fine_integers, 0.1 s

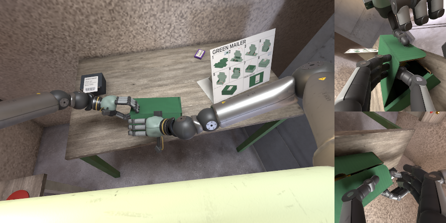R 423 84 956, 39 72 -57, -37 69 62, 55, tips 0 -35 144, 23 37 147, 0 37 147, -23 38 146. L 506 98 945, -10 -94 -32, -53 33 -78, 2, tips 0 12 144, 23 -6 144, 0 -8 145, -23 -11 146. Base. Head -6 58. Camera 123 -6 1540, 52 -5 -85, -10 -99 0
42284,8380,95625,-2613,23796,10347,5460,0,-3486,14406,2303,3745,14661,0,3744,14683,-2303,3760,14644,50626,9821,94548,5538,-22040,15229,202,0,1185,14417,2303,-550,14403,0,-787,14474,-2303,-1054,14612,0,0,0,-1001,10178

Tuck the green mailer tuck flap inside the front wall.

43327,8344,93572,-4561,22646,9230,6825,0,-4886,14506,2303,3747,14666,0,3762,14687,-2303,3793,14647,50536,9903,94547,5563,-22109,15145,0,0,-1415,12924,2303,273,14001,0,588,13801,-2303,523,13914,-11,-5,-2,-1029,10180
